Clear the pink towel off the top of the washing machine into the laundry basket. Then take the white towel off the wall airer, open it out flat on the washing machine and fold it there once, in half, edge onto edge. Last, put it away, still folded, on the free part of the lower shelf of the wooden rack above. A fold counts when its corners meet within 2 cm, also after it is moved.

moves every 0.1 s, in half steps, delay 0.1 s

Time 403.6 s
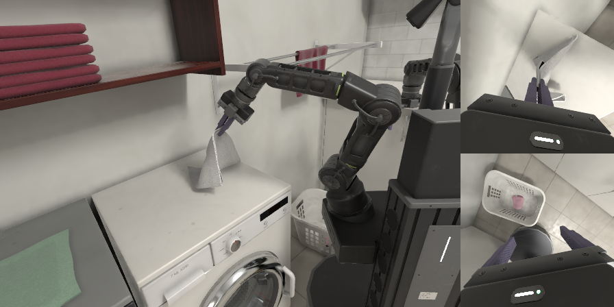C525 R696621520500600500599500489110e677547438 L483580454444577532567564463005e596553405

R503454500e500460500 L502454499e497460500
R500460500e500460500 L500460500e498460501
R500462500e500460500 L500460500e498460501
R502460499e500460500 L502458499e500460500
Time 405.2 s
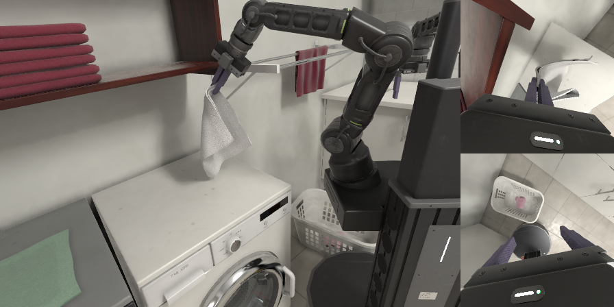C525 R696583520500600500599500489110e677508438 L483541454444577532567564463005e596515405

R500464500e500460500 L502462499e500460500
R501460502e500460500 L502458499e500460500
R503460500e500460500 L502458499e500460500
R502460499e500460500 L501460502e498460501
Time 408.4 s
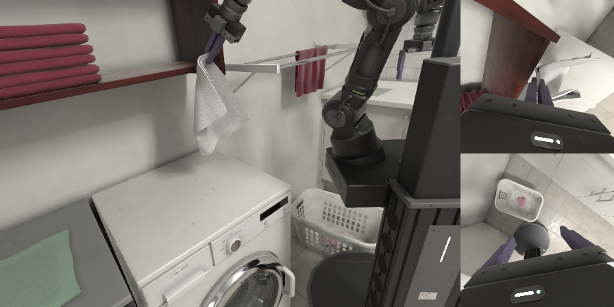C525 R696564521500600500599500489110e677489439 L480518456444575534564566461005e593495405

L454484535500510510500
L448490540503508510500
L442492540506502511500
L438492541509500511500
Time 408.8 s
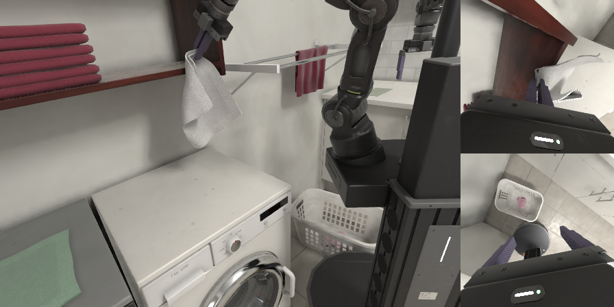C525 R696564520500600500599500489110e677489439 L468515464442571539557570457006e581494409

L437496536510496510500
L436496532512492508500
L436494529514492507500
L436494529515492506500
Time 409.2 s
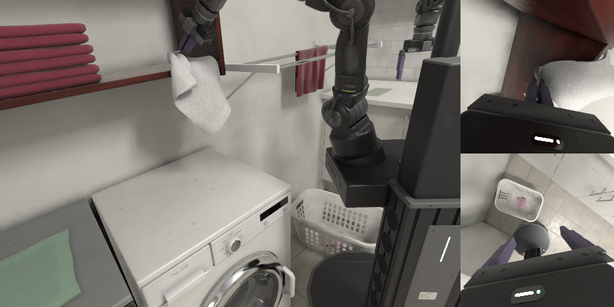C525 R696564521500600500599500489110e677489439 L455514471437566542554576464006e574493413

L436494529516492507500
L435494528515490509500
L435494525514488507500
R502500499 L436492519514488507500
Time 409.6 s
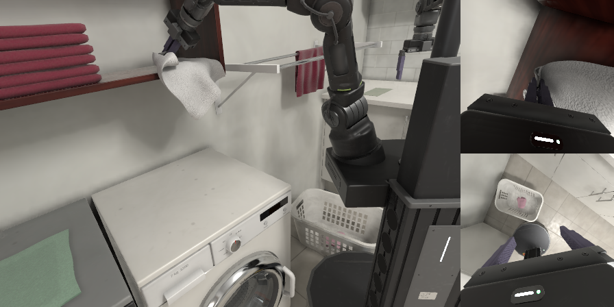C525 R696564521500600500599500489110e677489439 L440513477432558544553581475006e565493421

L435490509515486509500
L432490499516480507500
L431488492516478507500
L432486486515476509500
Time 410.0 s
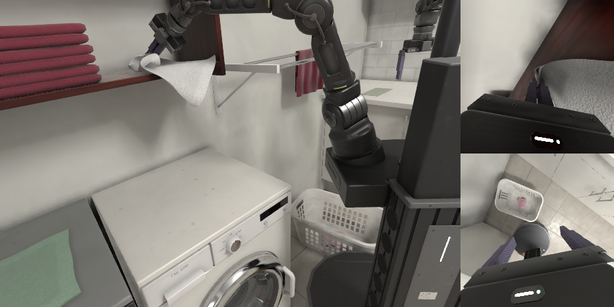C525 R696564521500600500599500489110e677489438 L425512480425551542552585490005e557494431

L431486482515474509500
L430484480515474509500e463528587
L430482480515474509500e452538570
L431486479516474507500e447546552
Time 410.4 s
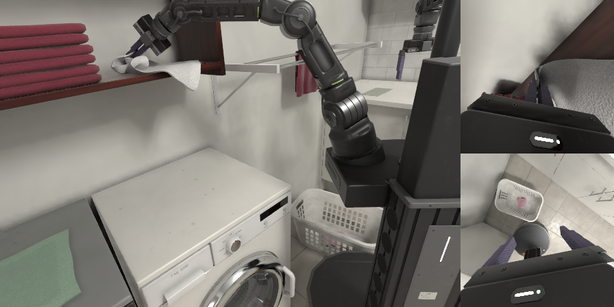C525 R696564521500600500599500489110e677489438 L410509477415543532547588508005e550498449

L439488483514478507500
L449488485511482507500
L466490489509486505500
L479494494508492504500
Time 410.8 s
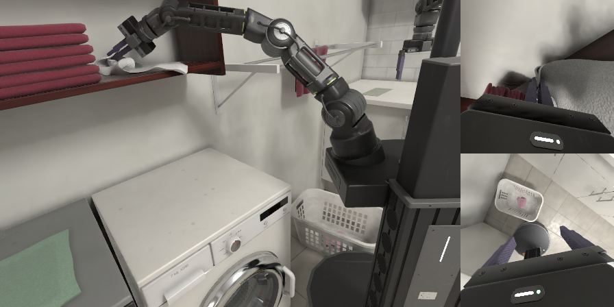C525 R696564521500600500599500489110e677489438 L394507473409536520541588525005e536511458

L492494496504496502500
L500496497501498502500
hold
hold
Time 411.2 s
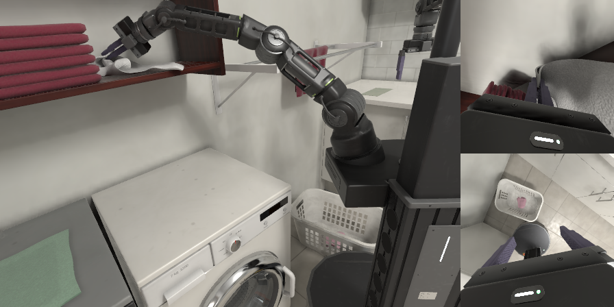C525 R696564521500600500599500489110e677489438 L392507473408535518539588528005e535512458

hold
hold
L503496497
L505496496
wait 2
